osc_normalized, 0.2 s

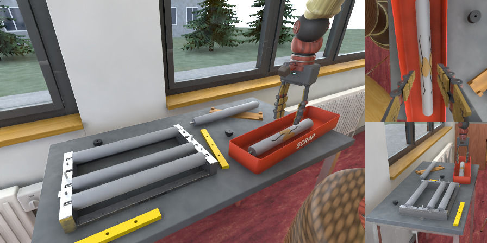R 365 -314 954, 1 -1 -100, 99 -14 1, 51. Camera 141 354 1254, 68 -57 -46, -66 -75 -3

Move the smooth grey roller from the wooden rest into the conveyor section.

[0.224, -0.012, 0.096, -0.006, -0.007, -0.028, 0.28]
